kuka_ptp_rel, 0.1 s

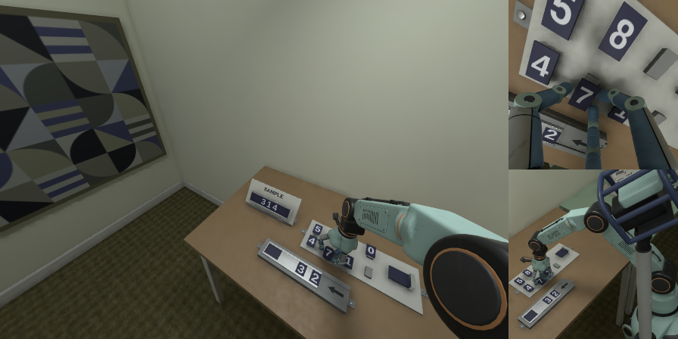R joints -23 37 85 -4 48 112, 500 230 30, 0 2 -100, 7 -100 -2, 36, tips 0 -44 147, 15 9 147, -15 9 147. Torso joints 191. Base. Camera 46 264 676, 64 50 -59, 61 -79 0

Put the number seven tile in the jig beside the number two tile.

GRIP(36.6)
